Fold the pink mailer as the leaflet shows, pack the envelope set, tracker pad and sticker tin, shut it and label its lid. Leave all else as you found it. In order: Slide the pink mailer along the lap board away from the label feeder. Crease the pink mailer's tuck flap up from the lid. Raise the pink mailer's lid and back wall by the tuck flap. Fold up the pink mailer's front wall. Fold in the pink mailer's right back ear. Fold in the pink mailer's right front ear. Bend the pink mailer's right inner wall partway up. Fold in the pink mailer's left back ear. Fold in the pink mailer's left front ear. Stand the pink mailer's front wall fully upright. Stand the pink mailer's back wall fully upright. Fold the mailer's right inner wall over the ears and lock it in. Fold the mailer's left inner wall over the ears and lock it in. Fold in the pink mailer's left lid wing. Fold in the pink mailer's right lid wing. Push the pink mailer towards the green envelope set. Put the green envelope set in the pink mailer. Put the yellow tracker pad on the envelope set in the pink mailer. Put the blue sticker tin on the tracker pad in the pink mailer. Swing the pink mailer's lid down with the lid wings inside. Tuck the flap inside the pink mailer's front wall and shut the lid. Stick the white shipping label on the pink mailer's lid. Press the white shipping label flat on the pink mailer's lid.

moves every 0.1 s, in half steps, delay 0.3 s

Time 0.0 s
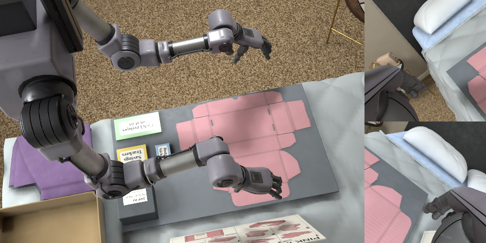C560 R529840385500600500599500516096t515488623i526605624m505606625r484606622l460602603e426804379 L534844507500600500401500484096t515512623i526395624m505394625r484394622l460398603e432796482

hold
R490492502502494496500 L491494500498502499500
R477482503501484492500 L477486503499504497500
R462474503504476486500 L456478505498508495500
R454472504505472485500 L437470504495510491500
R450474504505470485500 L422464509494512489500
R452480505507470485500 L414464512492514488500
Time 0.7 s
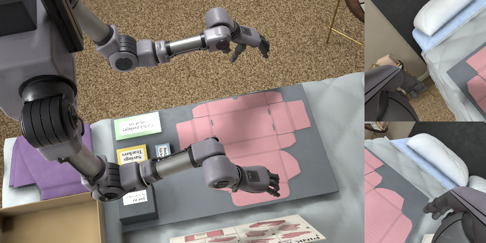C560 R526837385504600501597496523096t515488623i526605624m505606625r484606622l460602603e423805378 L531842507501600499401501485096t515512623i526395624m505394625r484394622l460398603e430797482

R454482504509470484500 L409468512492518488500
R453486503509470484500 L403472511491518487500
R453490503509470484500 L403480511490518489500
R454490504511470485500 L402482513490518489500
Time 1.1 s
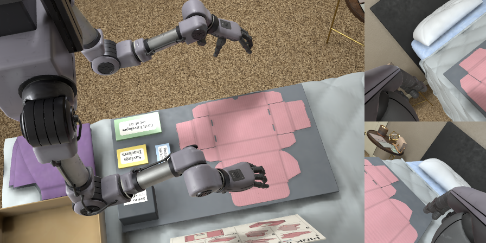C560 R515831386516598508587482546096t515488623i526605624m505606625r484606622l460602603e408804365 L512834509511599494401511496096t515512623i526395624m505394625r484394622l460398603e409804486

R457492503512472488500 L407486511488518488500
R462496501510476492500 L419490510489516491500
R475498502507484494500 L437494509490512493500
R491498500503492497500 L457498507493508497500
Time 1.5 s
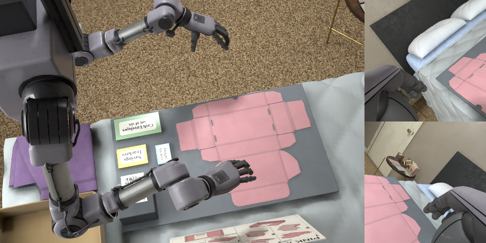C560 R507829387523596518575471560096t515488623i526605624m505606625r484606622l460602603e401801352 L495830510518598487402519507096t515512623i526395624m505394625r484394622l460398603e390806496

L476500505496504498500
R503502499 L491500500498502499500
hold
hold
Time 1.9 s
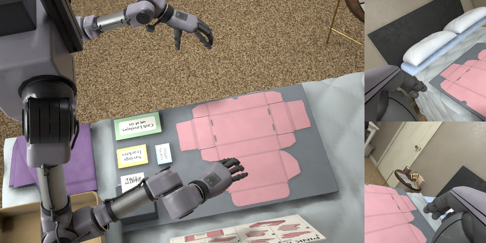C560 R503829388524594524567466566096t515488623i526605624m505606625r484606622l460602603e397796341 L483829512521596480404524513096t515512623i526395624m505394625r484394622l460398603e372800512

hold
B500501498
B500505493
B501511487
B502517480
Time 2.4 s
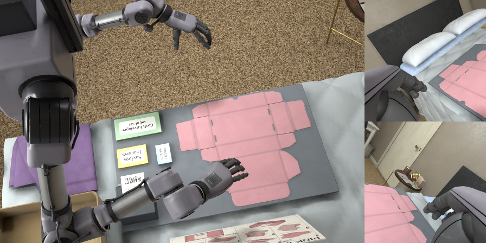C560 R503829388524594524567466566096t515488623i526605624m505606625r484606622l460602603e397796341 L482829511521596479404524514096t515512623i526395624m505394625r484394622l460398603e370799513

B502522473
B502527466
B503533459
B504537454
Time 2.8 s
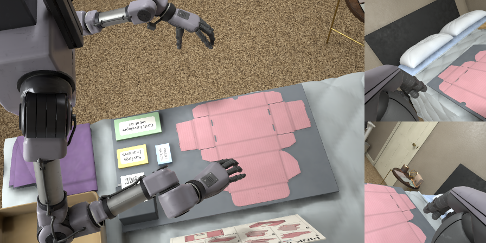C560 R500829388525594523570466562096t515488623i526605624m505606625r484606622l460602603e394796345 L485829512520596478405524518096t515512623i526395624m505394625r484394622l460398603e373799518

L501498503 B505542448
B506547442
B506551437
B507554432
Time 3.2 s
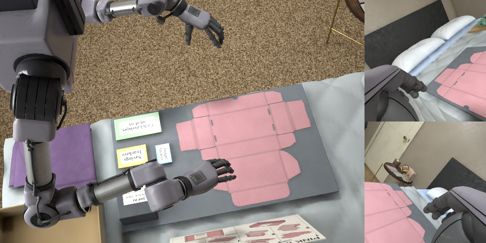C560 R492829389528594519578466552096t515488623i526605624m505606625r484606622l460602603e380795363 L495829514516596476408524531096t515512623i526395624m505394625r484394622l460398603e385799537

B507556429
B508560425
B509563421
B509565418
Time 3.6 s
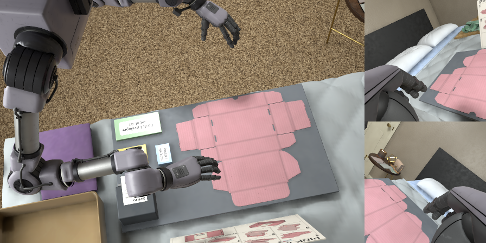C560 R483829393531594514586466538096t515488623i526605624m505606625r484606622l460602603e370795382 L507829516512596473415524546096t515512623i526395624m505394625r484394622l460398603e400799554

B509566417
B510569413
B510570412
B510571411
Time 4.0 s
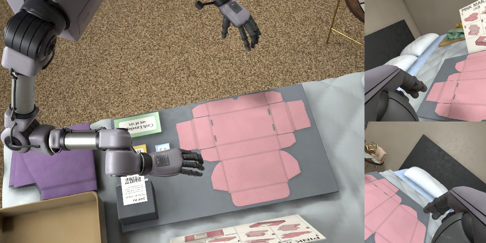C560 R472829399534594507592466517096t515488623i526605624m505606625r484606622l460602603e359795414 L523829513506596471428524565096t515512623i526395624m505394625r484394622l460398603e427799575

B510569414
B511571412
B510569413
B510568414
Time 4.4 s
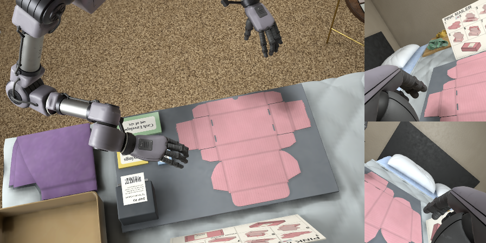C560 R461829410534594498594466493096t515488623i526605624m505606625r484606622l460602603e356795452 L540829507498596471446524581096t515512623i526395624m505394625r484394622l460398603e462799591

B509566417
B509565419
B509563422
B508559426
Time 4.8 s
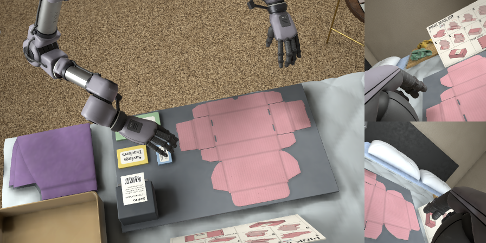C560 R454829422533594489589466470096t515488623i526605624m505606625r484606622l460602603e363795490 L555829497491596472468524592096t515512623i526395624m505394625r484394622l460398603e500799597

B507554432
B506551436
B506549439
B505544446
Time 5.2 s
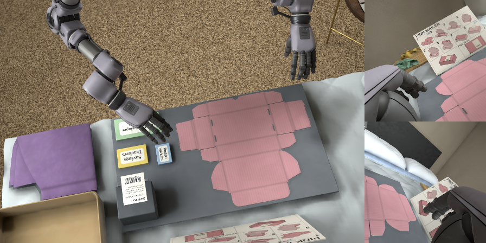C560 R451829434529594482580466451096t515488623i526605624m505606625r484606622l460602603e377795521 L565829485485596475489524597096t515512623i526395624m505394625r484394622l460398603e535799594

B504539452
B503534457
B503529463
B502524470
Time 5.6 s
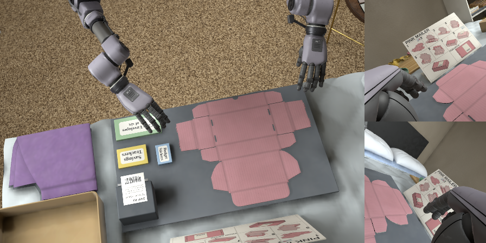C560 R450829444526594478571466438096t515488623i526605624m505606625r484606622l460602603e393796543 L571829474481596478506524597096t515512623i526395624m505394625r484394622l460398603e562799587

B502518477
B501513483
B501508490
hold
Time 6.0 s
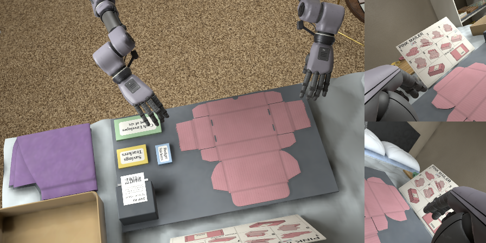C560 R450829449524594475564466431096t515488623i526605624m505606625r484606622l460602603e404796555 L574829467479596480516524596096t515512623i526395624m505394625r484394622l460398603e577799580

hold
hold
hold
hold
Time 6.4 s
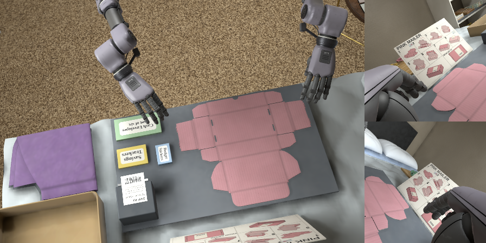C560 R450829451523594475562466430096t515488623i526605624m505606625r484606622l460602603e408796558 L574829465478596480518524595096t515512623i526395624m505394625r484394622l460398603e582799577

E494500
E474500
E447500
E426500
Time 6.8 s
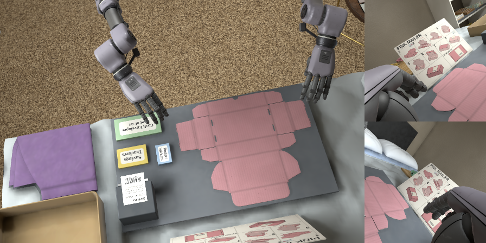C560 R450829451523594475562466430096t515488623i526605624m505606625r484606622l460602603e408796558 L574829465478596480518524595096t515512623i526395624m505394625r484394622l460398603e581799578

E426500
E448500
hold
hold
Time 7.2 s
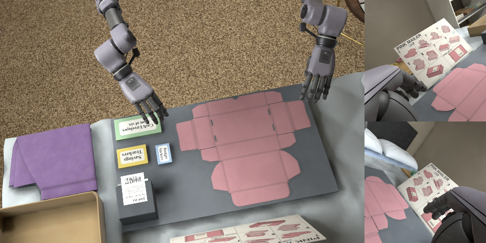C560 R450829451523594475562466430096t515488623i526605624m505606625r484606622l460602603e408796558 L574829465478596480518524595096t515512623i526395624m505394625r484394622l460398603e581799578

hold
hold
hold
hold
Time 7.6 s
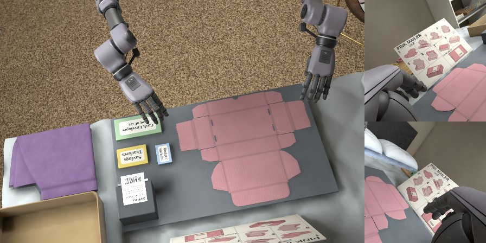C560 R450829451523594475562466430096t515488623i526605624m505606625r484606622l460602603e408796558 L574829465478596480518524595096t515512623i526395624m505394625r484394622l460398603e581799578

hold
Rt517509502i501507497m500503500r500501500
Rt548539497i502520490m500516497r499508497l500502499
Rt559569479i503529482m500529491r498521491l499507496
Rt537587459i504530476m500537482r497526486l497514489
Rt498578456m500529481r497526482l497515487
Rt481548472i501509490m500514489l497514486
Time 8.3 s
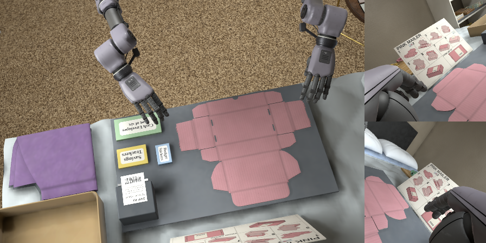C560 R450829451523594475562466430096t536499625i527612622m505612625r484609621l460602603e408796558 L574829465478596480518524595096t515512623i526395624m505394625r484394622l460398603e581799578

Rt483520489m500507493r499510491l498508491
Rt491507497r499505495l499505494
Rt493504498i500501499
Rt496503498l499503496 Lt517491502i501493497m500497500
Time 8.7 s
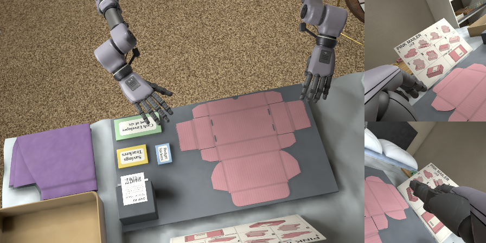C560 R450829451523594475562466430036t568595578i530642598m505650605r480640603l457616592e408796558 L574829465478596480518524595096t515512623i526395624m505394625r484394622l460398603e581799578

Rt497502499 Lt548461497i502480490m500484497r499492498l500498499
Lt559431479i503471482m500471491r498479491l499493496
Lt537413459i504470476m500463482r497474486l497486489
Lt498422456m500471481r497473481l497485487
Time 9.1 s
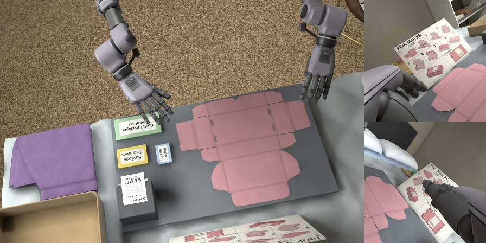C560 R450829451523594475562466430030t557603575i530643597m505654602r480645598l456619589e408796558 L574829465478596480518524595096t519511624i526393624m505393625r484394622l460398603e581799578

Rt501500500 Lt481452472i501491490m500486489l497486486
Li500498498m500494494r499494495l498493493
Rt499500500 Lt491493497i499508507m500501501r500501501l499497497
Rt497501500 Lt498499500i497530515m500519512r501512509l500499498
